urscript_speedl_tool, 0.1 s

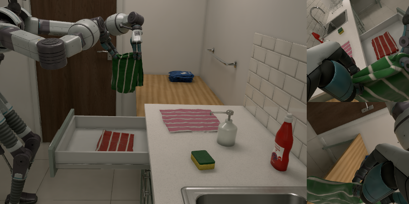R -226 337 1804, 57 82 8, -14 0 99, 0, tips 22 49 151, 29 69 154, 6 69 153. L -95 341 1823, 4 100 1, -22 0 98, 1, tips 22 -49 151, 30 -70 154, 6 -70 153. Base. Camera 1503, 2 33 94, 100 -5 0

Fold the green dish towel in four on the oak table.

speedl(in_tool([0.000, 0.000, 0.000, 0.00, 0.00, 0.00]), a=5) # right
rq_move(254) # right
set_thumb([0.000, 0.000, 0.000]) # right
set_index([0.000, 0.000, 0.000]) # right
set_middle([0.000, 0.000, 0.000]) # right
speedl(in_tool([0.000, 0.000, 0.000, 0.00, 0.00, 0.00]), a=5) # left
rq_move(255) # left
set_thumb([0.000, 0.000, 0.000]) # left
set_index([0.000, 0.000, 0.000]) # left
set_middle([0.000, 0.000, 0.000]) # left
set_base([0.032, 0.121, 0.00])
